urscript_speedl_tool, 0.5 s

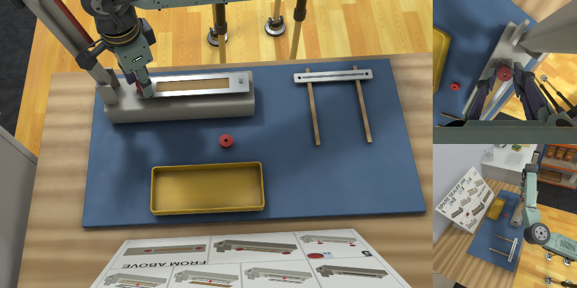R -182 674 442, 0 100 0, -54 0 84, 34. Camera 1580, -5 91 41, 100 6 0

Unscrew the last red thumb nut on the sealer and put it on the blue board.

speedl(in_tool([0.000, 0.000, 0.000, 0.00, 0.00, 0.02]), a=5)
rq_move(210)
